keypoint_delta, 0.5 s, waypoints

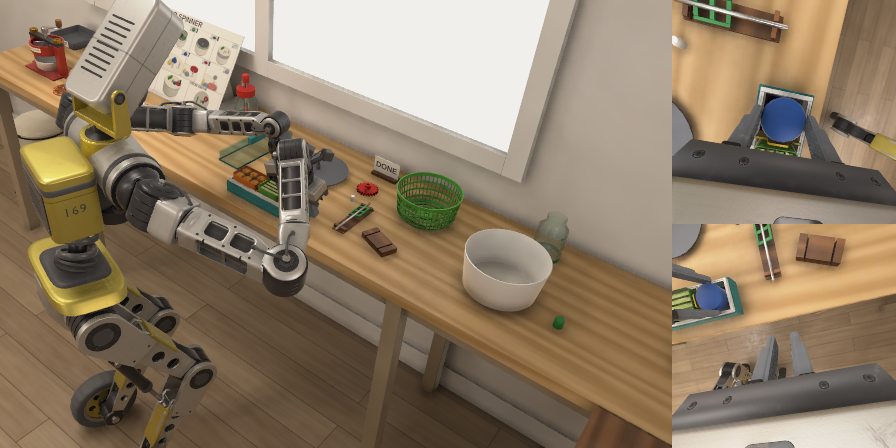R 9 927 1276, 22 93 29, 80 0 -60, 18. L -36 1015 1454, 28 94 -20, -61 1 -79, 58. Base. Camera 1081, 5 60 80, 100 -8 0

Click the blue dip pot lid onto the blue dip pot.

R502501500500499501500499501 L502505499503501510489503494 B500500500
